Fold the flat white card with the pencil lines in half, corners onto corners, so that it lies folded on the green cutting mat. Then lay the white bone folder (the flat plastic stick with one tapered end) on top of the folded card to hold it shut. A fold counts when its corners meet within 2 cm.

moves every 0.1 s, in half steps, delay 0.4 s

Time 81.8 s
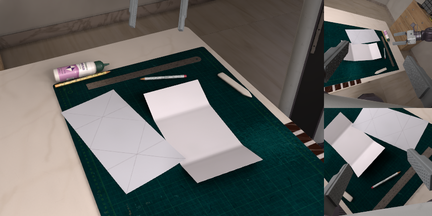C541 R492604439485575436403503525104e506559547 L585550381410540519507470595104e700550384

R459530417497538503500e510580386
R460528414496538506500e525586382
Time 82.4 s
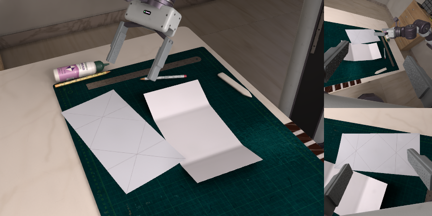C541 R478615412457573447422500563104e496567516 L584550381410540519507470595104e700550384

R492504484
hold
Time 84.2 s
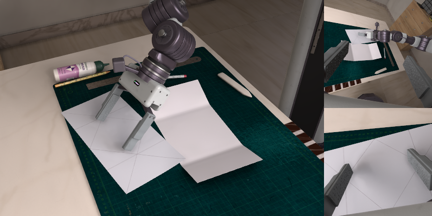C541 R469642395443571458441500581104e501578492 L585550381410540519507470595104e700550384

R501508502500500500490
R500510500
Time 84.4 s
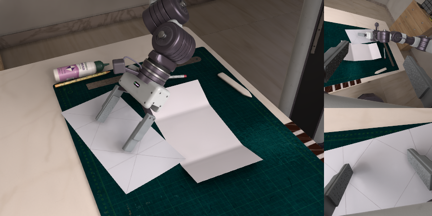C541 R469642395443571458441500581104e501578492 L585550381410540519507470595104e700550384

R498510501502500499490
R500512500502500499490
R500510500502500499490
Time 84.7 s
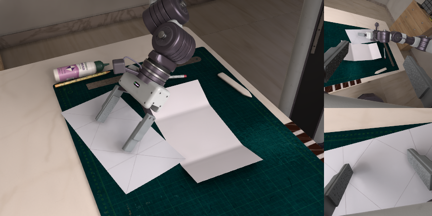C541 R469642395443570458441500581104e501578492 L585550381410540519507470595104e700550384

R498512501502500499490
R498512501501500497490
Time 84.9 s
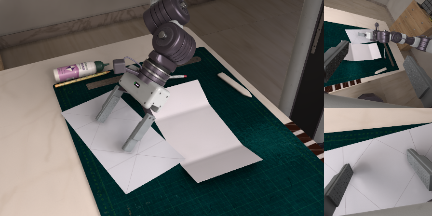C541 R469643395442570458441500581100e501578492 L585550381410540519507470595104e700550384

R499512503501498497490
R499512503502498499490
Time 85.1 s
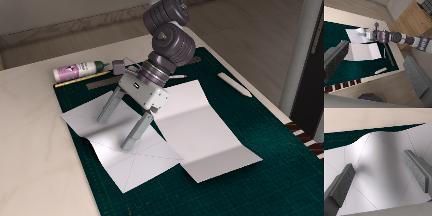C541 R469643394442570458441500581090e502578491 L585550381410540519507470595104e700550384

R501512502502500499490
R500512500501500497490
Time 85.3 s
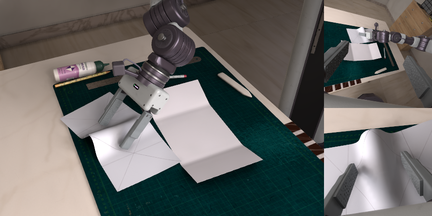C541 R468643394442570458441500581079e502578491 L585550381410540519507470595104e700550384

R498508501501500497490
R498506501502500499490
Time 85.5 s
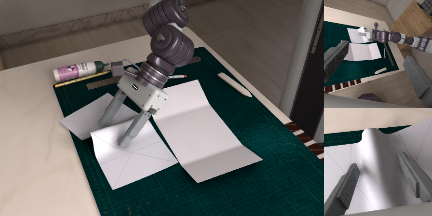C541 R468643394443570458441500581070e502578491 L585550381410540519507470595104e700550384

R498500501502500499490
R498496501502500499490
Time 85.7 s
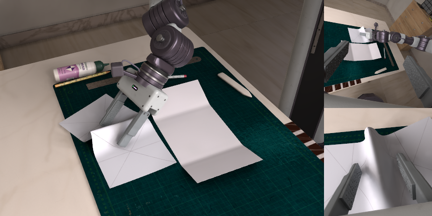C541 R468644394442570458441500581061e502578490 L585550381410540519507470595104e700550384

R498490501500500500490
R498484501500500500490
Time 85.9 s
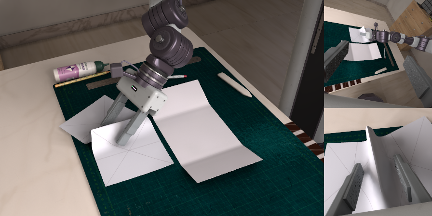C541 R468644393443570458441500581049e502578490 L585550381410540519507470595104e700550384

R498476501500500500490
R500468500500500500490
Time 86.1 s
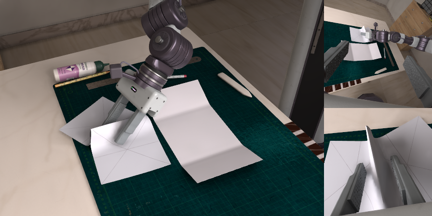C541 R467644393443571458441500581040e502578490 L585550381410540519507470595104e700550384

R500456500500500500490
R500444500499500498491
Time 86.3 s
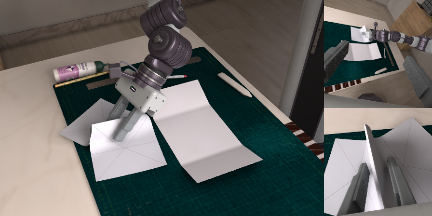C541 R467644393443571458441500581033e502578490 L585550381410540519507470595104e700550384

R501438497495500491494
R501440496492502484495e507508495
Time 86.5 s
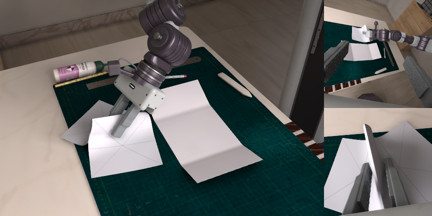C541 R467641393443571458441500581022e501577490 L585550381410540519507470595104e700550384

R502448493489502476500
R502454493487502471500
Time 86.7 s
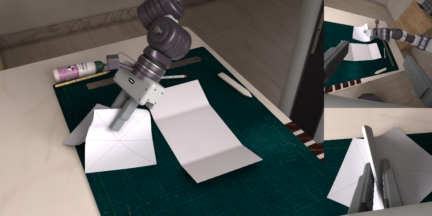C541 R467637393443571458441500581013e500577491 L585550381410540519507470595104e700550384

R499458492485504469500
R501458491485504469500
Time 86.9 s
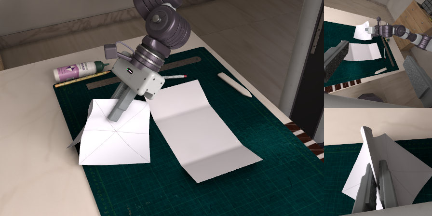C541 R467629392446572457441504581002e500576491 L585550381410540519507470595104e700550384

R501458491485504471500
R502460493488502472500
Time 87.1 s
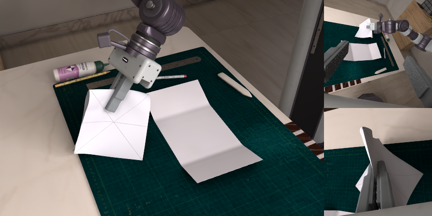C541 R467624392452575454442513581002e501577490 L585550381410540519507470595104e700550384

R502466493489502476500
R502474495491502482500
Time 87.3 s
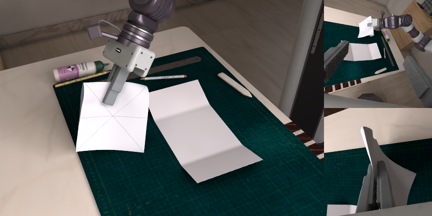C541 R466621391458576451445521581002e501577489 L585550381410540519507470595104e700550384

R502484499
hold
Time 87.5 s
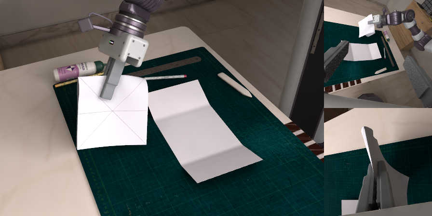C541 R466617390465578448449531580002e500576488 L585550381410540519507470595104e700550384

R503496501500500500500
hold
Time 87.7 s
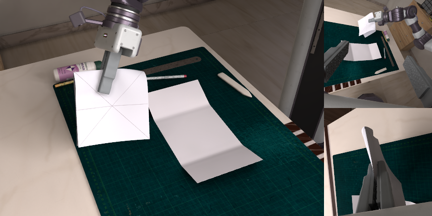C541 R466613389472579445452539579002e499574486 L585550381410540519507470595104e700550384

hold
hold
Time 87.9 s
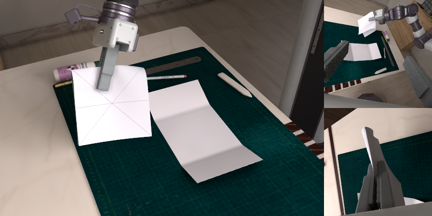C541 R466612389475579443454542578002e499573486 L585550381410540519507470595104e700550384

R501508504494500494500
R502518506485502488500e514524521
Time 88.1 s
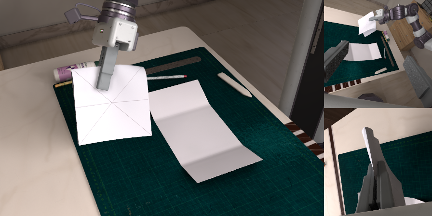C541 R467612389475579443454542578002e499573486 L585550381410540519507470595104e700550384

R501526508479504484500
R501528508474504482500
R497530510474502480500
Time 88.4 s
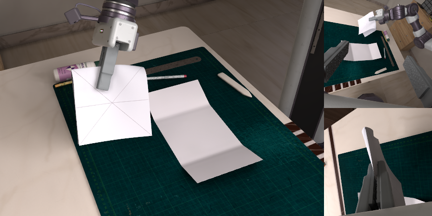C541 R467612389475579443454542578002e499573486 L585550381410540519507470595104e700550384

R498532511474502480500
R497528510475504484500
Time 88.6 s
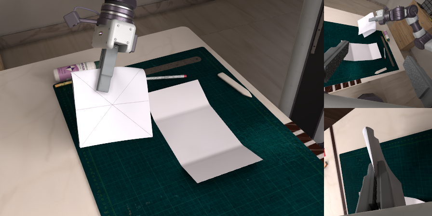C541 R467614389479576439458550576002e501577490 L585550381410540519507470595104e700550384

R498528511477504485500
R497538516483502489500
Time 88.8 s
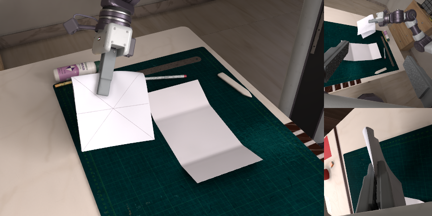C541 R466617390482573434461557573002e502579492 L585550381410540519507470595104e700550384

R494546519487500492500
R495550521489498493500
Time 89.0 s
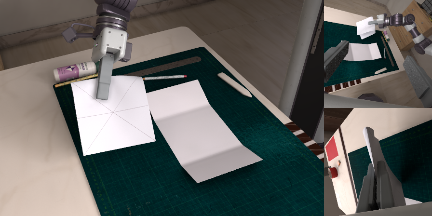C541 R466621391488566426468568566002e505583497 L585550381410540519507470595104e700550384

R495550521490498495500
R494546519490500497500
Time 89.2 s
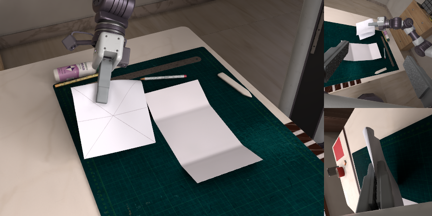C541 R465625392491561421473574561002e507585499 L585550381410540519507470595104e700550384

R496540518492500496500
R498522511
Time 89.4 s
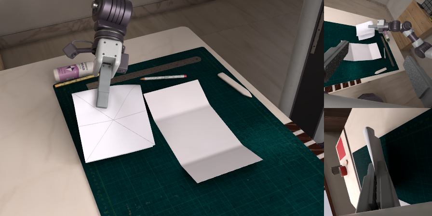C541 R464630394493558419474578558002e508586500 L585550381410540519507470595104e700550384

hold
R504490499
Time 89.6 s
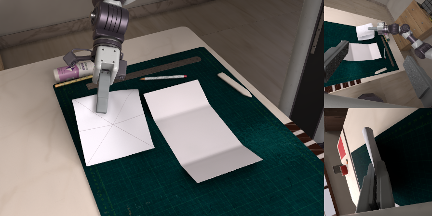C541 R463636396494555417475580555002e509587500 L585550381410540519507470595104e700550384

R506484500500500500513
R506482500
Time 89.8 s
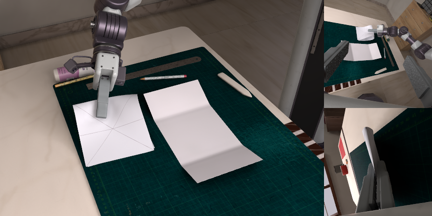C541 R463640398495553415477582553002e509587500 L585550381410540519507470595104e700550384

R506482500500500500526
R506482498
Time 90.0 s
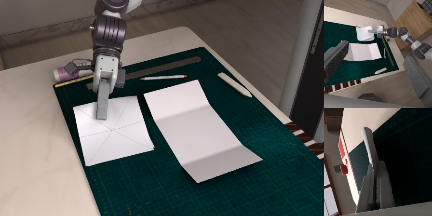C541 R463640398495553415476582553002e509587500 L584550381410540519507470595104e700550384

R506482498500500500527e504502494
R506480498
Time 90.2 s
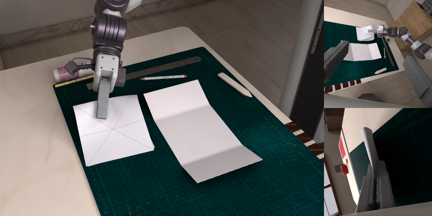C541 R463639397495553415476582552003e509587501 L585550381410540519507470595104e700550384

R506482498500500500524
R506482500
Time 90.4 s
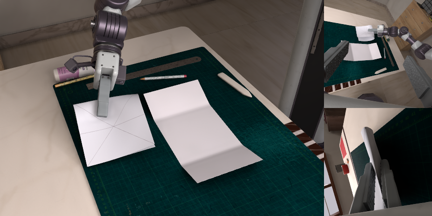C541 R463637397495553415477582552016e509587501 L585550381410540519507470595104e700550384

R505482502500500500521
R503480508
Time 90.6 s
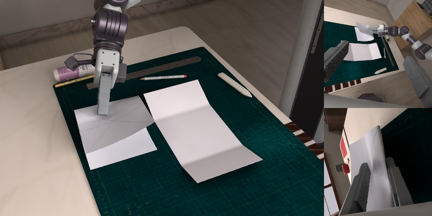C541 R464635397495553415477582553039e510587501 L585550381410540519507470595104e700550384

R500480511498500501540
R498480518498500501533
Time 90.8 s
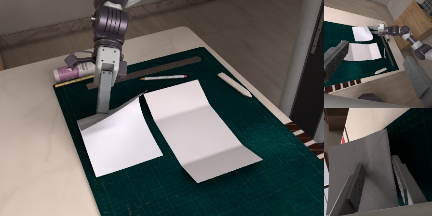C541 R464633397495553415477582553056e510587502 L585550381410540519507470595104e700550384

R496484523
R498488518
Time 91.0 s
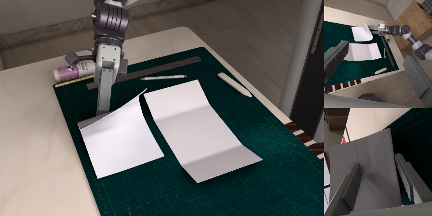C541 R465632397495553415477582553066e510587503 L585550381410540519507470595104e700550384

R501494508
hold
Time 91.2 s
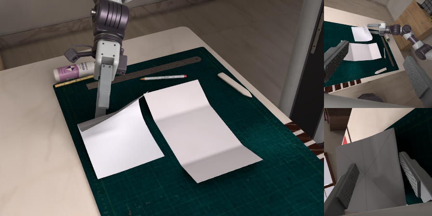C541 R464630398495553415477582552084e509586504 L585550381410540519507470595104e700550384

hold
hold
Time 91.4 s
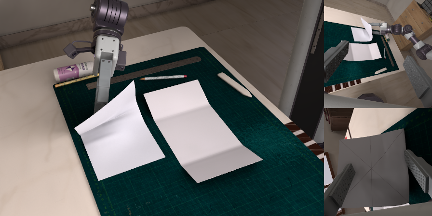C541 R463628400495553415477582552102e509586506 L585550381410540519507470595104e700550384

hold
R503496501
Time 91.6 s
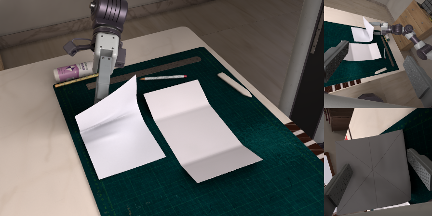C541 R463628401495553415477582552104e509586506 L585550381410540519507470595104e700550384

R503496503
R503496503
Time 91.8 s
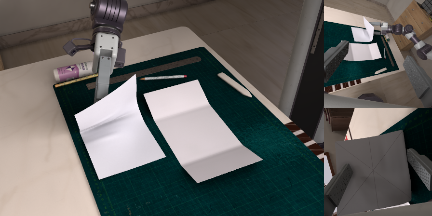C541 R463628401495553415477582552104e509586506 L585550381410540519507470595104e700550384

hold
hold
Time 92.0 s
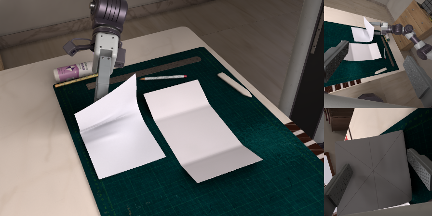C541 R463628401495553415477582552104e509586506 L585550381410540519507470595104e700550384

hold
R502490529
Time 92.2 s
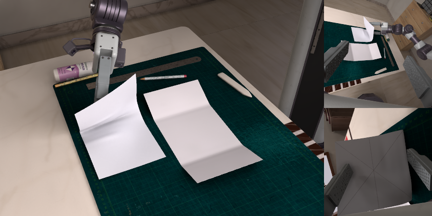C541 R463628401495553415477582552104e509586507 L585550381410540519507470595104e700550384

R500482559
R502476589
R506476598500498500500e512488574
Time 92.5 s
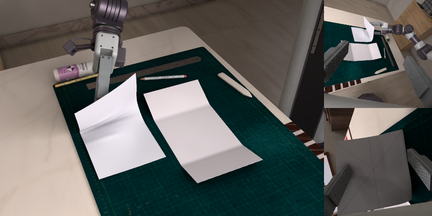C541 R463628401495553415477582552104e509586507 L585550381410540519507470595104e700550384

R520480591499494504500e517492570
R534484571499488509496e521492563
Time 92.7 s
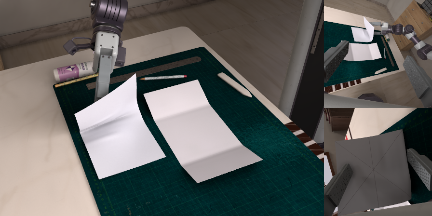C541 R463627405495553415477582552104e509585512 L584550381410540519507470595104e700550384

R545492548499480515500e517492547
R549496529499472520492
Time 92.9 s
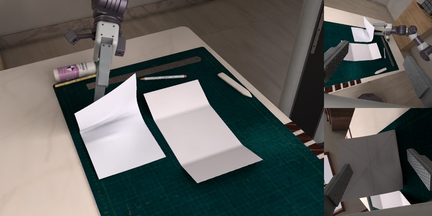C541 R463625415495553415477582552104e511584521 L584550381410540519507470595104e700550384

R553500517497470522500 L503500501
R556500514498470524497
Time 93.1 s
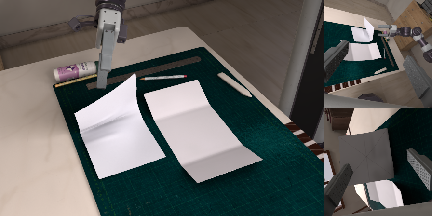C541 R465623424496553415474581552104e513583528 L585550381410540519507470595104e700550384

R562502512498470524500
R563502509498470524497
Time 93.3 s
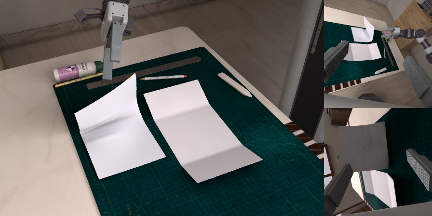C541 R468622427498552415467580550100e514583530 L585550381410540519507470595104e700550384

R563502509497470522500
R563502509497470522497
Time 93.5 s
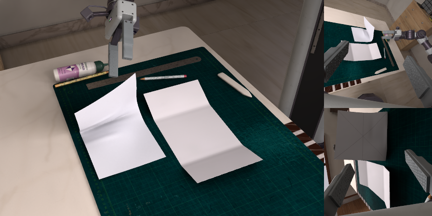C541 R474622429503552415456577545096e515582533 L585550381410540519507470595104e700550384

R564502511497470522500
R564504511498470524497e504496511
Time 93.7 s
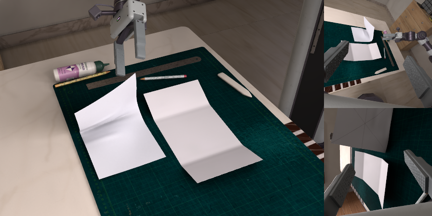C541 R481623431509552415442572538091e516581537 L585550381410540519507470595104e700550384

R562504512500470523500e503496509
R562504512499470522497
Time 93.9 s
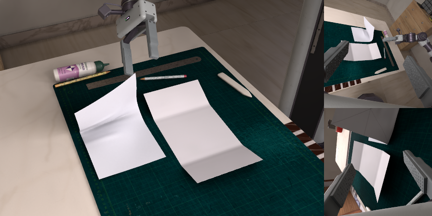C541 R488623432514552416432567530088e517580539 L585550381410540519507470595104e700550384

R561504510497470522500
R561504510497470522496
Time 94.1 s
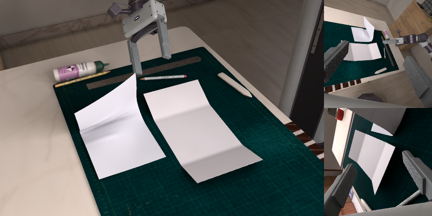C541 R493624432517552417426563524086e517580540 L585550381410540519507470595104e700550384

R562502512498470524500
R562504514498470524500
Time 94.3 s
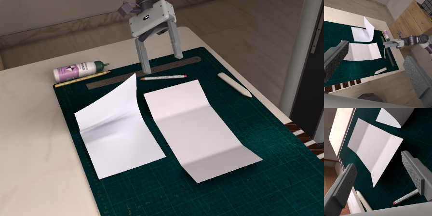C541 R499624434522554419418556515083e518579542 L585550381410540519507470595104e700550384

R560504512497470522497
R560506512499470522494
